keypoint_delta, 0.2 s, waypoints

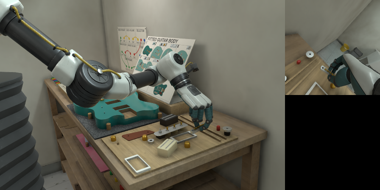R 166 360 778, 1 100 0, 66 0 -75, 9, tips 15 35 124, 23 59 125, 6 58 125, -9 40 59, -21 40 54. Base. Camera 1272, -2 30 95, 100 7 0

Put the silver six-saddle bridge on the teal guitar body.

R479491525503499491496499509t502520492i498491497m499490495r500501498l500501499 B500500500
